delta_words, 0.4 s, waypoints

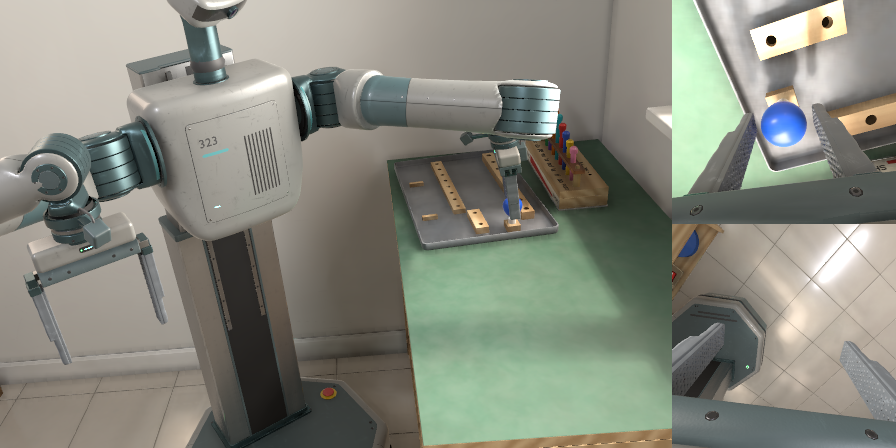R -382 545 750, 0 100 0, -85 0 -53, 128. L 340 771 1416, 12 99 -1, 9 0 100, 62. Base. Camera 833, -6 48 88, 99 12 0

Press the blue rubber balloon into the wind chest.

R right 0 L down 5 tipaway 0 close 40 B500500500
